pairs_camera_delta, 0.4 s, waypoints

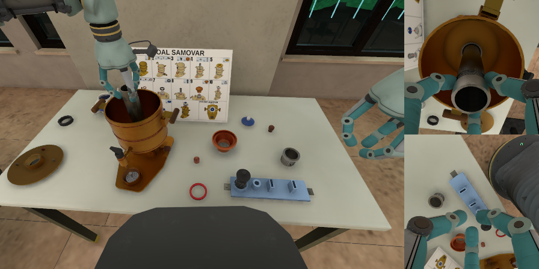R 302 18 339, 0 67 74, -92 29 -26, 15, tips 0 -16 146, 13 7 146, -13 8 146. L -210 -120 519, 0 67 74, 59 60 -54, 37, tips 0 27 146, 20 -18 146, -25 -9 146. Base. Camera 571, 0 -67 -74

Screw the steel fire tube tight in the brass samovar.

R: position x=+0 y=+0 z=+0 grip=-1 thumb thumb_x=+0 thumb_y=+0 thumb_z=+0 index index_x=+0 index_y=+0 index_z=+0 middle middle_x=+0 middle_y=+0 middle_z=+0 | L: position x=+0 y=-1 z=-1 rotation rx=+0.0 ry=+1.8 rz=+2.0 grip=-13 thumb thumb_x=+0 thumb_y=+1 thumb_z=+0 index index_x=+2 index_y=+0 index_z=+0 middle middle_x=+0 middle_y=+1 middle_z=+0 | base forward=+0 left=+0 turn_left=+0.0
